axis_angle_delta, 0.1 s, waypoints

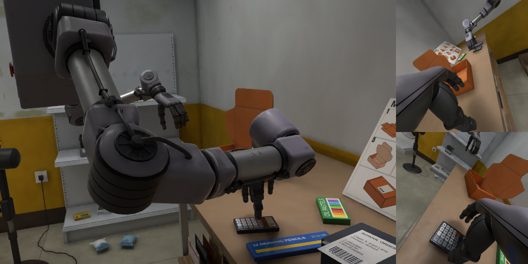R 366 -333 55, -1 0 -100, 40 92 0, 73, tips 15 3 124, 24 91 126, 5 91 125, -15 91 122, -37 90 109. L 411 256 152, 6 -17 -98, -30 94 -18, 73, tips 15 -3 125, 24 -90 126, 5 -91 126, -15 -91 122, -37 -89 109. Base. Camera -65 -916 387, 44 87 -21, 89 -46 -5

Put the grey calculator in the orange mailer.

right position: 0.0 0.0 -0.3; rotation: -0.13 0.61 -0.78 0.1; gripper: 7.3; thumb: 0.0 0.0 0.0; index: 0.0 0.0 0.0; middle: 0.0 0.0 0.0; ring: 0.0 0.0 0.0; little: 0.1 -0.1 0.1
left position: 0.0 0.0 0.0; gripper: 7.3; thumb: 0.0 -0.1 0.0; index: 0.0 0.1 0.0; middle: 0.0 0.1 0.0; ring: 0.0 0.0 0.0; little: 0.0 -0.2 0.0
base: 0.0 0.0 0.0
